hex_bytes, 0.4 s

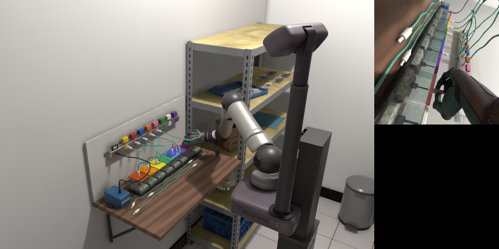R -10 897 1755, -64 37 68, -76 -13 -64, 0, tips 13 36 105, 19 56 108, 7 45 62, -10 44 55, -22 42 51. Base. Camera 1854, 0 41 91, 100 0 0

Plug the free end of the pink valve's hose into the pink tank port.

8317E981B800800800FFF800800800800800800800800800800800800800800800800800800
